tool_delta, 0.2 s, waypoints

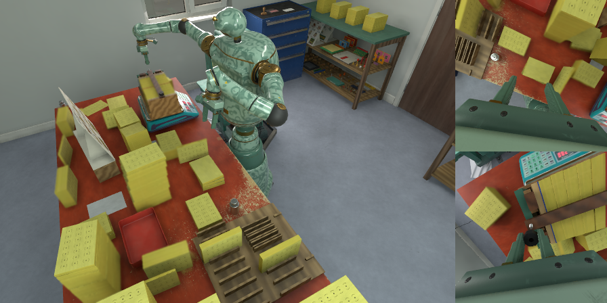R -585 820 1813, 0 100 0, 27 0 -96, 27. L -114 746 999, -20 97 -15, -61 0 80, 58. Base. Camera 1156, -3 68 73, 100 4 0

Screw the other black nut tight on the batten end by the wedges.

R500501500500500499473 L500499500 B500500500
